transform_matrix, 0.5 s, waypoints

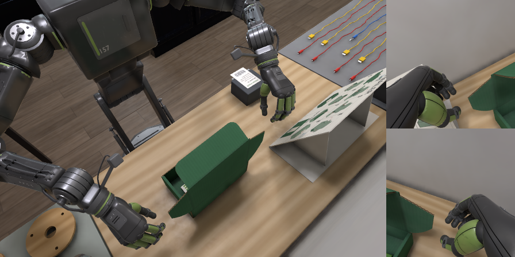R 592 -202 181, 8 42 -90, 100 1 9, 23, tips 15 28 124, 21 66 125, 4 66 125, -13 66 122, -27 68 109. L 563 233 236, 20 -30 -93, -98 3 -21, 22, tips 15 -29 124, 21 -66 125, 4 -66 125, -13 -66 121, -27 -68 109. Base. Camera 819 -171 807, -52 28 -81, 60 80 -10
right matrix: -0.044 0.996 0.080 0.592 0.906 0.006 0.424 -0.202 0.422 0.091 -0.902 0.181; gripper: 0.023; thumb: 0.015 0.028 0.124; index: 0.021 0.066 0.125; middle: 0.004 0.066 0.125; ring: -0.013 0.066 0.122; little: -0.027 0.068 0.109
left matrix: -0.094 -0.976 0.195 0.563 -0.953 0.032 -0.300 0.233 0.287 -0.215 -0.934 0.236; gripper: 0.022; thumb: 0.015 -0.029 0.124; index: 0.021 -0.066 0.125; middle: 0.004 -0.066 0.125; ring: -0.013 -0.066 0.121; little: -0.027 -0.068 0.109
base: 0.000 0.000 0.000

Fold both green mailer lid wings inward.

right matrix: -0.044 0.996 0.079 0.592 0.905 0.006 0.425 -0.202 0.423 0.090 -0.902 0.181; gripper: 0.022
left matrix: -0.032 -0.995 0.095 0.590 -0.900 -0.013 -0.435 0.237 0.434 -0.099 -0.895 0.184; index: 0.022 -0.066 0.126; middle: 0.004 -0.065 0.126; ring: -0.012 -0.067 0.122
